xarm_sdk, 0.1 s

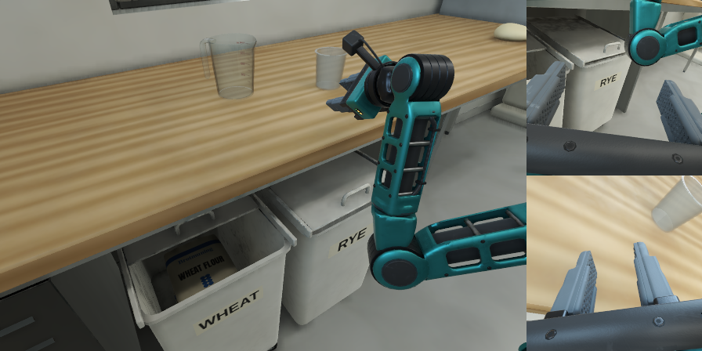R 442 -426 1034, 48 -75 -45, -43 -65 63, 40. L 412 62 885, -5 -100 -7, -100 5 2, 94. Camera 457 176 1274, 20 -77 -61, -97 -23 -2
right.set_servo_cartesian([442.4, -426.1, 1033.6, 125.6, -39.3, 7.8])
right.set_gripper_position(359)
left.set_servo_cartesian([412.1, 62.2, 884.8, 160.8, -85.7, -73.8])
left.set_gripper_position(850)

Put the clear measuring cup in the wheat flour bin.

right.set_servo_cartesian([449.4, -478.8, 1052.9, 136.4, -43.6, -5.5])
